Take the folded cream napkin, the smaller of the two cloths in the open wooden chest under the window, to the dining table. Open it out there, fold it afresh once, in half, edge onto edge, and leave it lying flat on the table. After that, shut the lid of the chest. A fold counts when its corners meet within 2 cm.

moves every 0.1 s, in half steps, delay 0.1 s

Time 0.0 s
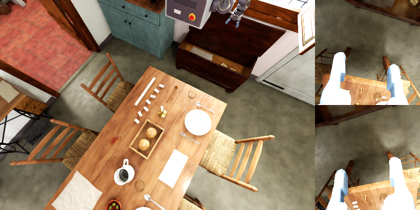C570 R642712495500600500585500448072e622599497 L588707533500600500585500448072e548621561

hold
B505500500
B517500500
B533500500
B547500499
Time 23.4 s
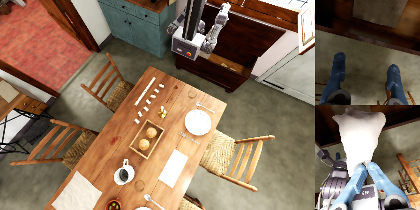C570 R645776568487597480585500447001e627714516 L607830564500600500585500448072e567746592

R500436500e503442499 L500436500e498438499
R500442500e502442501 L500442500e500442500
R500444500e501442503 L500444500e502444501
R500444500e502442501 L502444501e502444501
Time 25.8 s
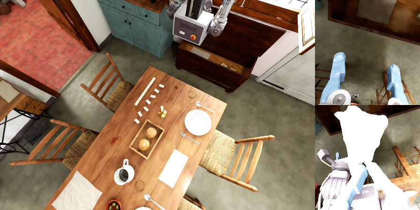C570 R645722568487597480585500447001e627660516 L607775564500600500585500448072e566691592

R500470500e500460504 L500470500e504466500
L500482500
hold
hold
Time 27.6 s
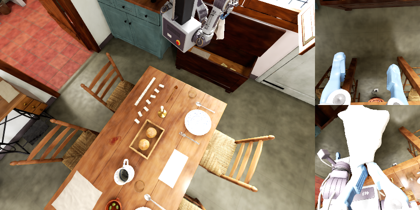C570 R626717516481597485563500422001e593652473 L590771524500600500563500423072e561685564

B436519418
B439519420
B442517425
B447515432
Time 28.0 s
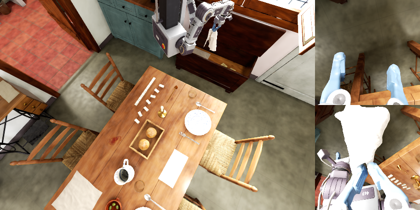C570 R606717487478597490545500411001e560652450 L572771503500600500546500411072e551685546

B453513440
B461511449
B469508460
B478505471
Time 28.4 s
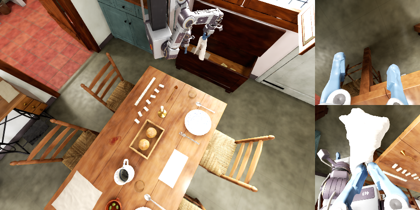C570 R583717466477597494528500404001e533652439 L553771488500600500529500404072e541685535

B487503483
B494500492
B493496491
B486491481
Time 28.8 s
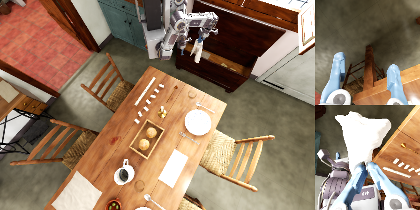C570 R573717458476597495521500402001e524652436 L545771483500600500521500402072e537685531

B476486468
B467481455
B459477445
B453474436
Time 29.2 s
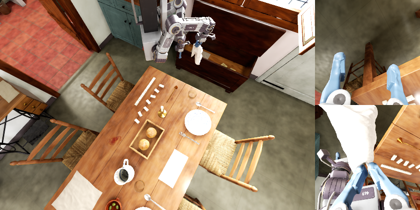C570 R565717445476597497513500401001e513652426 L538771472500600500513500401072e534685520

B447471429
B443469423
B440468419
B439468417
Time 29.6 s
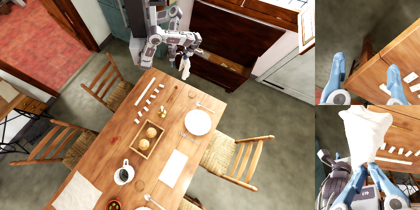C570 R537717414476597502493500400001e483652405 L517771445500600500494500400072e522685494

B439468418
B441468420
B444470424
B448472430
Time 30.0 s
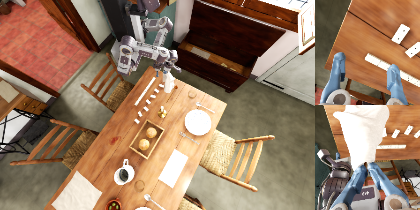C570 R498717385477597508470500405001e444652390 L485771421500600500471500404072e502685466

B454475438
B461478447
B469482457
B478487469
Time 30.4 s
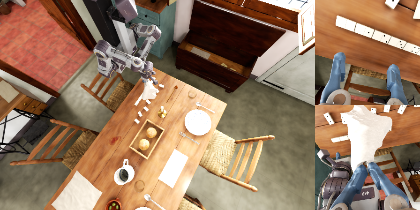C570 R463717370479597512453500412001e410652384 L456771407500600500454500411072e482685449

B487492481
hold
B500496499
B501491501
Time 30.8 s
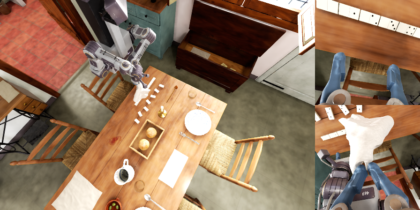C570 R450717366480597513448500415001e399652384 L446771404500600500448500415072e474685444

B500484501
B499477500
B499471500
B499466500
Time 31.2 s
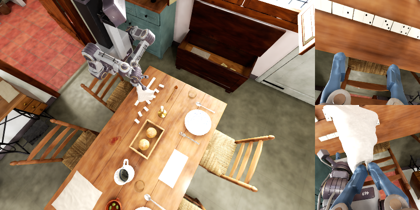C570 R448717361480597513448500415001e397652379 L444771399500600500448500414072e472685439

B499461500
B498456499
B498450500
B498445500
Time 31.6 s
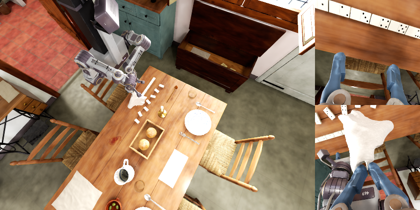C570 R441717350480597513448500415001e388652366 L437771388500600500448500414072e463685426

B499441500
B499438500
B499434500
B498431500
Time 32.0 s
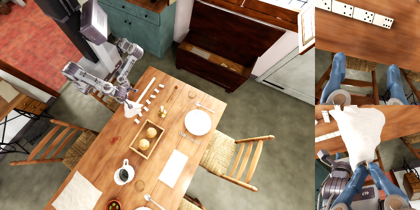C570 R427717328480597513448500415001e375652346 L423771366500600500448500414072e451685406

B498428500
B498426500
B498424500
B498422500
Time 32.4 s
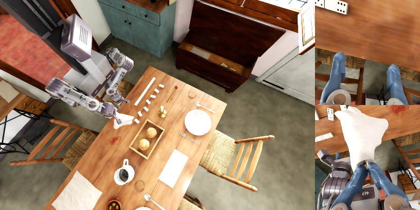C570 R413717307480597513448500415001e359652321 L409771345500600500448500414072e435685381

B498421500
B498421500
B498422499
B498422499
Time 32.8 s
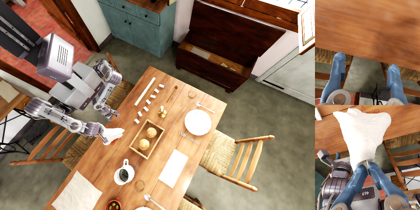C570 R394717276480597513448500415001e342652294 L390771314500600500448500414072e417685354

B498423500
B498425500
B498427500
B499430500
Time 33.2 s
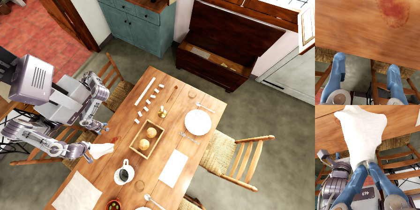C570 R378717253480597513448500415001e325652268 L374771291500600500448500415072e400685328

B499433500
B499436500
B498440500
B498444500
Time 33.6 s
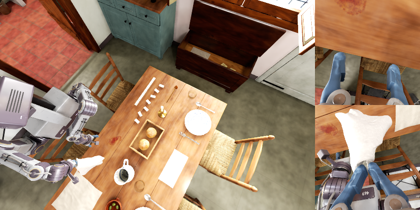C570 R362717226480597513448500415001e310652244 L358771264500600500448500415072e385685304

B498449500
B499454500
B499459500
B499465500
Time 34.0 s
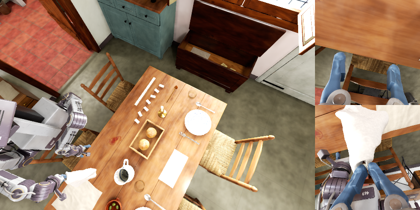C570 R351717210480597513448500415001e298652226 L347771248500600500448500415072e374685286

B499470500
B500476500
B500482500
B500489500
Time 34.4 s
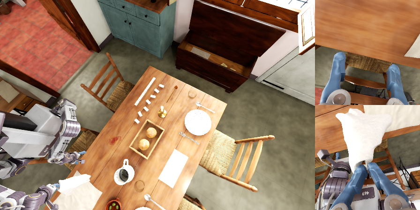C570 R343717197480597513448500415001e291652215 L339771235500600500448500415072e367685275

B500495500
hold
hold
hold
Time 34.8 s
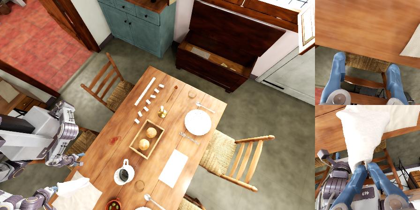C570 R341717195480597513448500415001e290652213 L337771232500600500448500415072e365685273

hold
hold
hold
hold
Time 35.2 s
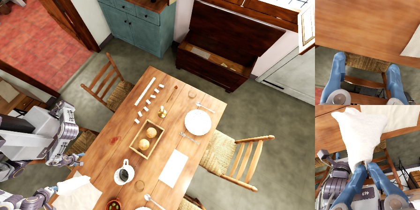C570 R341717195480597513448500415001e290652213 L337771233500600500448500415072e365685273

hold
hold
hold
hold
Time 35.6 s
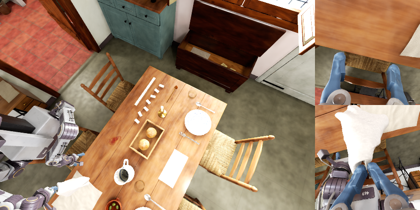C570 R341717195480597513448500415001e290652213 L337771233500600500448500415072e365685273

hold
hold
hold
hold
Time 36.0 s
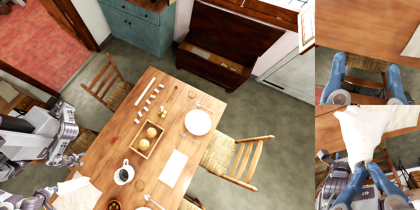C570 R341717195480597513448500415001e290652213 L337771233500600500448500415072e365685273

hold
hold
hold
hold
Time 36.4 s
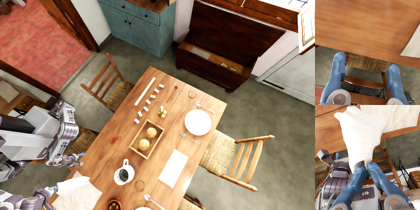C570 R341717195480597513448500415001e290652213 L337771233500600500448500415072e365685273

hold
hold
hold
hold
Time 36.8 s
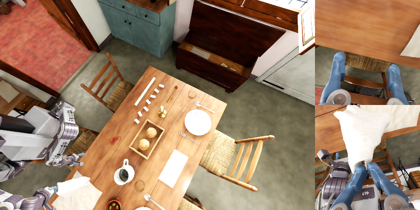C570 R341717195480597513448500415001e290652213 L337771233500600500448500415072e365685273

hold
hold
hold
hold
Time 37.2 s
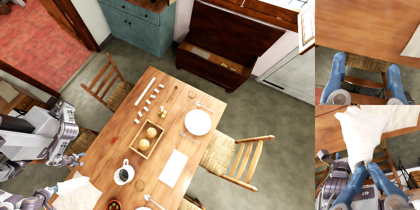C570 R341717195480597513448500415001e290652213 L337771233500600500448500415072e365685273

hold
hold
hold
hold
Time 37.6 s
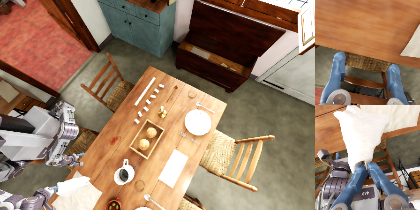C570 R341717195480597513448500415001e290652213 L337771233500600500448500415072e365685273

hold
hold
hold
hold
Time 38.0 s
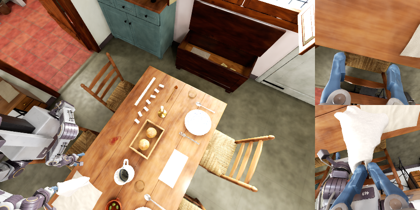C570 R341717195480597513448500415001e290652213 L337771233500600500448500415072e365685273

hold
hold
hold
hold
